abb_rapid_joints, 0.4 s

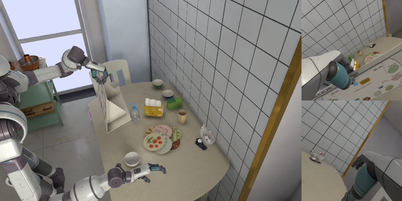R joints 9 23 13 103 11 -28 14, 704 -502 180, 65 -14 -75, 73 -17 66, 107, tips 21 -6 153, 30 121 155, 6 122 154. L joints 76 37 -42 125 53 -112 56, 592 110 524, -1 0 -100, -100 8 1, 0, tips 22 -53 152, 30 -71 153, 6 -72 154. Torso joints 555. Base. Camera 389 -1254 1441, 29 71 -64, 91 -41 -4
T_ROB_R: MoveAbsJ [8.8,23.4,12.7,103.1,10.6,-28.2,13.6], vmax, fine, tool0;
T_ROB_R: g_MoveTo 107.2;
T_ROB_R: Set_thumb [21.4,-6.0,153.5];
T_ROB_R: Set_index [29.8,121.3,154.9];
T_ROB_R: Set_middle [5.8,122.0,154.5];
T_ROB_L: MoveAbsJ [75.9,37.2,-42.3,125.4,53.5,-111.9,56.5], vmax, fine, tool0;
T_ROB_L: g_MoveTo 0.0;
T_ROB_L: Set_thumb [21.6,-52.5,151.5];
T_ROB_L: Set_index [30.3,-70.7,153.4];
T_ROB_L: Set_middle [6.3,-72.2,153.5];
Set_torso [555.0];
Set_base [0.0,0.0,0.0];

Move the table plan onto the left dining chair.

T_ROB_R: MoveAbsJ [9.5,23.3,12.3,102.3,10.4,-28.2,13.5], vmax, fine, tool0;
T_ROB_R: g_MoveTo 107.3;
T_ROB_R: Set_thumb [21.5,-6.0,153.5];
T_ROB_R: Set_middle [5.8,121.8,154.4];
T_ROB_L: MoveAbsJ [75.7,37.2,-42.4,124.4,53.3,-111.2,55.7], vmax, fine, tool0;
T_ROB_L: Set_thumb [23.5,-64.2,147.1];
T_ROB_L: Set_index [29.9,-63.5,150.8];
T_ROB_L: Set_middle [5.7,-67.8,151.9];
Set_base [17.1,4.5,-0.3];
